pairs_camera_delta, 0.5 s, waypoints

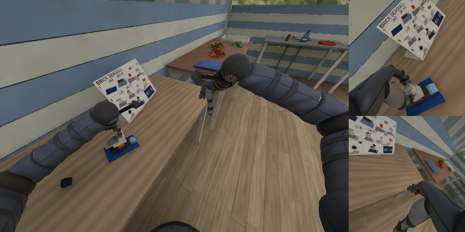R 137 -53 535, 0 74 67, -11 -67 74, 96, tips 15 -12 123, 21 106 124, 4 106 125, -13 107 122, -28 104 102. L -267 74 577, 0 74 67, 63 52 -57, 26, tips 15 -24 124, 24 -65 125, 7 -65 125, -10 -43 56, -22 -41 51. Base. Camera 561, 0 -74 -67

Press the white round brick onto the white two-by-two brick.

R: position x=+0 y=+0 z=+0 | L: position x=+0 y=+4 z=+3 rotation rx=+0.0 ry=-0.1 rz=-0.1 grip=-15 thumb thumb_x=+0 thumb_y=-8 thumb_z=-2 index index_x=-1 index_y=+3 index_z=-1 middle middle_x=+0 middle_y=+4 middle_z=-1 ring ring_x=+0 ring_y=+0 ring_z=+0 little little_x=+0 little_y=+0 little_z=+0 | base forward=+0 left=+0 turn_left=+0.0
